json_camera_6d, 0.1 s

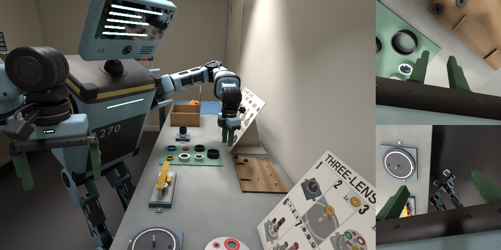R -243 103 434, -1 94 34, -96 9 -27, 110. L 174 75 980, -1 94 33, 40 31 -86, 33. Base. Camera 514, 1 -94 -34
{"right": {"position": [-0.243, 0.103, 0.434], "rotation": [0.285, 0.328, -0.901, -0.959, 0.092, -0.270], "gripper": 0.110}, "left": {"position": [0.174, 0.075, 0.980], "rotation": [0.916, -0.124, 0.381, 0.400, 0.308, -0.863], "gripper": 0.033}, "base": [0.000, 0.000, 0.000]}

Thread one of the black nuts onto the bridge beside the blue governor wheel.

{"right": {"position": [-0.243, 0.103, 0.434], "rotation": [0.285, 0.328, -0.900, -0.959, 0.091, -0.270], "gripper": 0.110}, "left": {"position": [0.211, 0.082, 1.012], "rotation": [0.742, -0.220, 0.633, 0.670, 0.258, -0.696], "gripper": 0.033}, "base": [0.000, 0.000, 0.000]}
